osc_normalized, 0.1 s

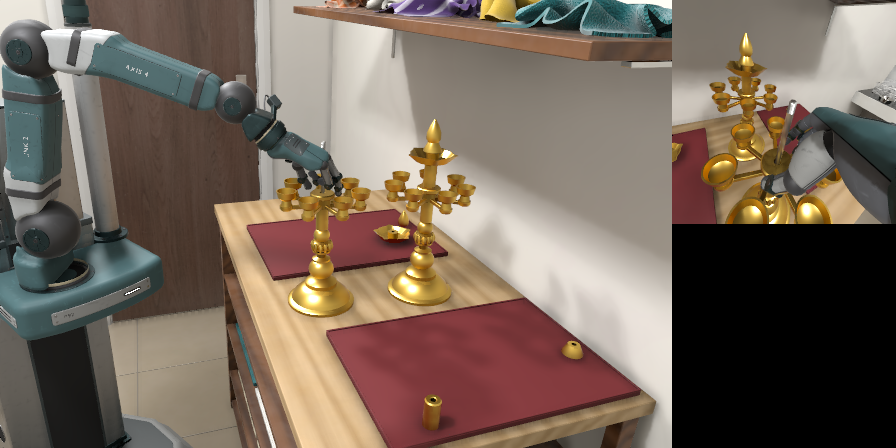R 433 388 260, -7 49 -87, 99 16 2, 37, tips 15 11 124, 15 82 126, 7 44 74. Base. Camera 1135 -386 619, -60 70 -39, 75 66 3

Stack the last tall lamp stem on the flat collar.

[0.031, -0.030, 0.045, 0.000, -0.001, -0.015, 0.24, 0.000, 0.000, 0.000, 0.000, 0.000, 0.000, 0.000, 0.000, 0.000, 0.000, 0.000, 0.000]
